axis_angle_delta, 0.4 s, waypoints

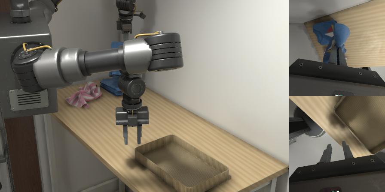R 373 -206 142, 0 0 -100, 97 -22 0, 34. L 524 473 285, 2 14 -99, -15 -98 -14, 4. Base. Camera 59 -1417 867, 26 88 -41, 96 -28 0

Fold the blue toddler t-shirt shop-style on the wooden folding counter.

right position: -0.1 -0.1 0.1; gripper: 3.5
left position: -0.7 6.1 -0.1; rotation: 0.37 -0.01 0.93 8.7; gripper: 0.0
base: 0.0 0.0 -0.1
